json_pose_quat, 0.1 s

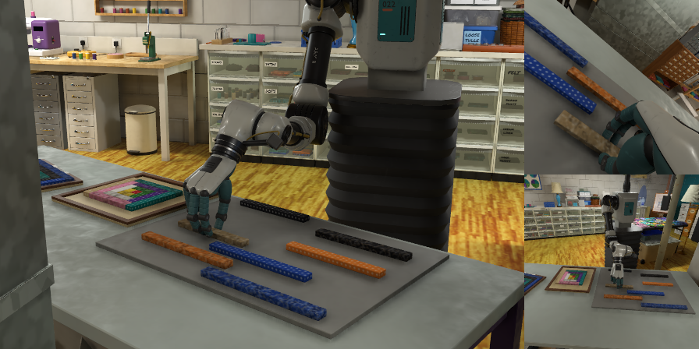R 576 -284 867, 2 -1 -100, 92 -40 2, 18, tips 15 29 124, 24 63 125, 7 62 126, -10 41 63, -22 40 57. Base. Camera 1711 163 1316, -92 -28 -27, -29 96 0
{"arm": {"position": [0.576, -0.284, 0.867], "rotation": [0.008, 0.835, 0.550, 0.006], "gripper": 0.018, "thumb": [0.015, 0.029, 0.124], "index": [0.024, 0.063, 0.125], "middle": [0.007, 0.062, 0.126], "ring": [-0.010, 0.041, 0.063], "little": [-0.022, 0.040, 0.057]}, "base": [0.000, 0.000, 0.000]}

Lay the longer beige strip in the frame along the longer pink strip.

{"arm": {"position": [0.576, -0.284, 0.873], "rotation": [0.008, 0.836, 0.549, 0.007], "gripper": 0.004, "thumb": [0.016, 0.036, 0.122], "index": [0.023, 0.059, 0.125], "middle": [0.006, 0.058, 0.124], "ring": [-0.010, 0.041, 0.060], "little": [-0.021, 0.041, 0.055]}}
